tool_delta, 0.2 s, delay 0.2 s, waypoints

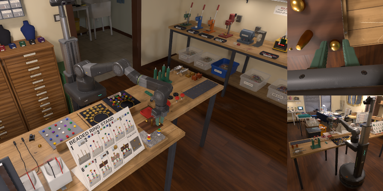R 114 927 1053, 0 100 0, 79 0 62, 27. Base. Camera 1065, 1 56 83, 100 -1 0

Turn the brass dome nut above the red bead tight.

R500500500500500500486 B500500500
